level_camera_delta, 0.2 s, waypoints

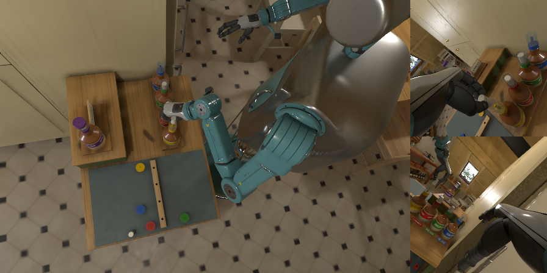R 241 862 721, -47 88 -11, -86 -48 -19, 96, tips 15 -12 123, 21 106 124, 4 106 125. L 15 906 362, 0 100 0, 99 0 -16, 13, tips 15 -31 124, 25 -58 126, 6 -60 125. Base. Camera 1194, 14 94 30, 99 -15 0

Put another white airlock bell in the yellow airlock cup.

R500500500t500500500i500500500m500500500 L500510500500500500487t502490498i499505499m500505498 B500500500
